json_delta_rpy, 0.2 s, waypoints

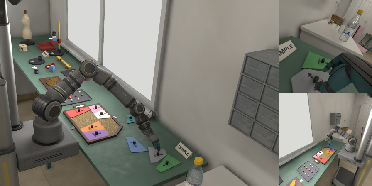R 534 -238 813, 35 -5 -94, -17 -99 0, 18, tips 12 18 105, 13 61 105, 5 37 62. Base. Camera -314 -1218 1739, 53 73 -44, 83 -55 9

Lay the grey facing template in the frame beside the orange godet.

{"arm": {"position": {"x": 3.3, "y": -6.2, "z": -16.3}, "rotation": {"roll": -0.1, "pitch": 0.0, "yaw": -2.7}, "grip": 0.22, "thumb": {"thumb_x": 0.3, "thumb_y": 0.8, "thumb_z": 0.1}, "index": {"index_x": 0.0, "index_y": -0.1, "index_z": 0.0}, "middle": {"middle_x": 0.0, "middle_y": -0.6, "middle_z": -0.4}}}
